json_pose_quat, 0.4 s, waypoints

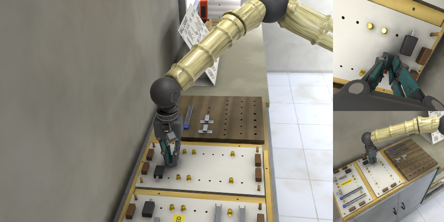R 854 -62 59, 0 0 -100, 99 -14 0, 13. Base. Camera 770 837 777, 8 -85 -52, -100 -4 -9
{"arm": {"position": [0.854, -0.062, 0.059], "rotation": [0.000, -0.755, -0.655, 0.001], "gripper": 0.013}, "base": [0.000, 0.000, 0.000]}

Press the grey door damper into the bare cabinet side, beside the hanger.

{"arm": {"position": [0.854, -0.062, 0.037], "gripper": 0.000}}
